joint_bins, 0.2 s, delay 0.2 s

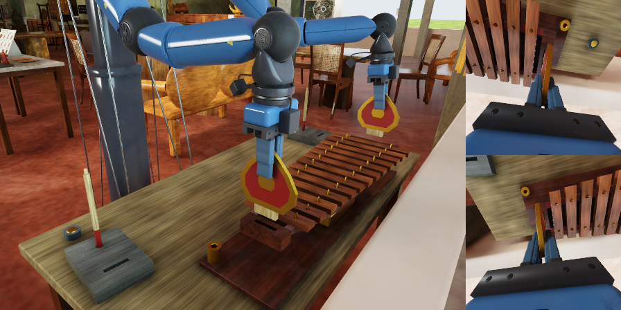R joints -1 40 58 0 -98 2, 661 -208 242, 0 0 -100, 2 100 0, 12. L joints 17 41 55 3 -88 -18, 675 386 242, 15 0 -99, 2 100 0, 12. Torso joints 811. Base. Camera 953 -673 503, -58 71 -40, 78 63 1

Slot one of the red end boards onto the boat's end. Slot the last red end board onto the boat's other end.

128 129 120 128 135 128 1 128 128 121 128 135 128 1 128 128 128 128
